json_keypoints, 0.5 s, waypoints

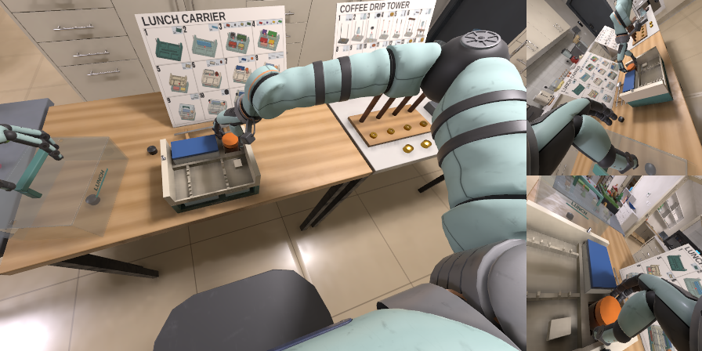R 535 -59 99, 0 -1 -100, 71 70 -1, 50, tips 12 7 104, 18 70 105, 4 70 105. L 450 282 213, 0 0 -100, -67 74 0, 61, tips 13 -3 104, 18 -76 105, 3 -76 106. Base. Camera 179 -22 511, 47 -19 -86, -28 -96 6
{"right": {"points": [535.5, -58.0, 219.4, 510.1, -83.6, 99.7, 560.1, -34.6, 99.1], "thumb": [12.5, 7.5, 104.5], "index": [18.0, 70.1, 105.2], "middle": [3.6, 70.1, 104.9]}, "left": {"points": [449.5, 282.8, 332.9, 422.4, 312.1, 212.8, 476.7, 252.5, 213.1], "thumb": [12.9, -2.8, 104.4], "index": [18.1, -75.9, 105.4], "middle": [3.4, -76.2, 105.5]}, "base": [0.0, 0.0, 0.000]}

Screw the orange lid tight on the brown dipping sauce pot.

{"right": {"points": [535.7, -60.4, 221.3, 521.1, -83.2, 101.1, 551.0, -35.8, 101.5], "thumb": [12.6, 12.9, 104.5], "index": [18.0, 61.2, 105.2], "middle": [3.6, 61.1, 105.0]}, "left": {"points": [449.5, 283.1, 332.6, 422.4, 312.3, 212.5, 476.6, 252.8, 212.8], "thumb": [12.9, -3.2, 104.5], "index": [18.1, -76.2, 105.4], "middle": [3.4, -76.4, 105.5]}, "base": [-0.1, 0.0, 0.000]}
